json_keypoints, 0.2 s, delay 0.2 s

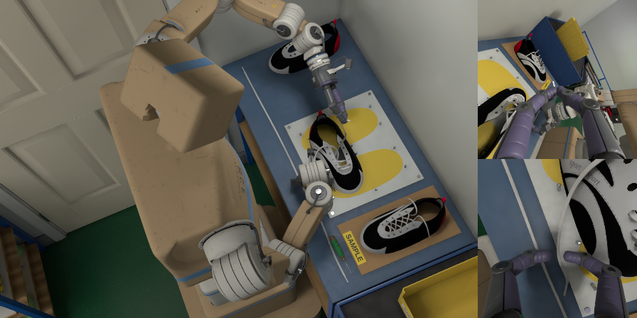R 313 29 7, 10 26 -96, 92 -38 -1, 17, tips 0 -17 130, 0 16 130. L 425 76 258, 0 -93 -37, -50 -32 81, 0, tips 0 5 147, 0 -6 148. Base. Camera 51 -580 1660, 5 43 -90, 92 -37 -12
{"right": {"points": [301.2, -2.0, 122.6, 296.0, 35.8, 7.4, 330.1, 21.8, 7.1], "thumb": [0.0, -17.0, 129.9], "index": [0.0, 16.5, 130.1]}, "left": {"points": [425.7, 187.5, 302.1, 420.5, 72.7, 266.4, 430.4, 79.0, 250.3], "thumb": [0.0, 4.9, 147.3], "index": [0.0, -6.3, 147.8]}, "base": [0.0, 0.0, 0.000]}

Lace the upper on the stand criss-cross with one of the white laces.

{"right": {"points": [301.4, -2.2, 118.4, 296.0, 35.8, 3.2, 330.5, 21.6, 2.9], "thumb": [0.0, -16.8, 129.2], "index": [0.0, 16.8, 130.3]}, "left": {"points": [425.7, 187.4, 302.1, 420.4, 72.5, 266.5, 430.4, 78.8, 250.3], "thumb": [0.0, -8.2, 141.1], "index": [0.0, 13.0, 138.3]}, "base": [0.1, 0.0, 0.000]}
